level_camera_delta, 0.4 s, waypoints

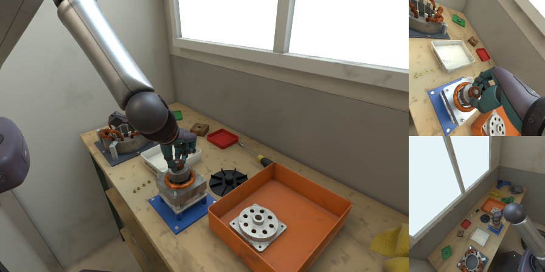R -94 382 501, 0 100 0, 31 -1 95, 26, tips 15 26 124, 24 67 125, 6 67 125, -10 42 56, -22 42 51. Base. Camera 1360, -3 51 86, 100 5 0

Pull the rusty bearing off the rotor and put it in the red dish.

R501498499503500499485t503529489i498486495m500485494r500500500l500500500 B500500500
